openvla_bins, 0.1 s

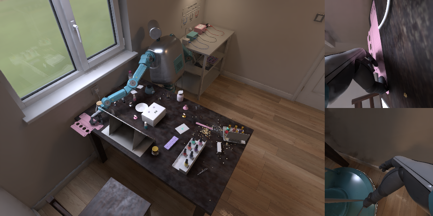R 26 -335 2578, 2 99 12, -73 -6 68, 96, tips 15 -12 123, 21 106 124, 4 106 125. L -565 152 1692, 11 99 6, 99 -11 11, 22, tips 16 -21 107, 17 -72 107, 6 -43 74. Base. Camera 2058, 0 -71 -71

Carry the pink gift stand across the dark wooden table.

128 128 128 128 128 128 255 128 128 128 128 128 128 128 128 128 128 129 129 128 128 128 57 128 128 128 128 128 128 128 128 128 128 128 128
